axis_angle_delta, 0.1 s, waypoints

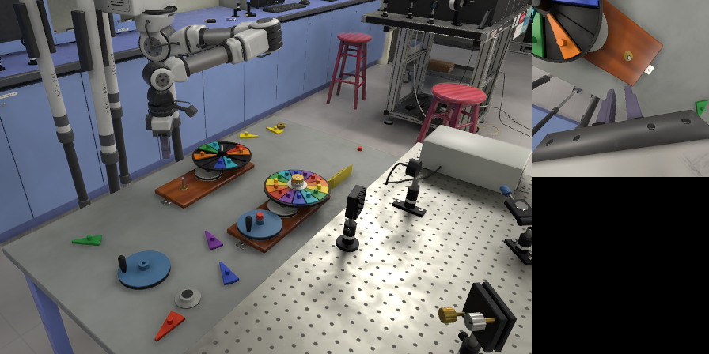R 437 -254 124, 0 0 -100, 54 -84 0, 17. Base. Camera 1159 -1085 693, -37 77 -52, 89 45 2

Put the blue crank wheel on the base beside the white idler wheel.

position: 0.0 0.0 -0.1; rotation: 0.55 -0.18 -0.82 0.4
base: -1.4 -7.8 0.0
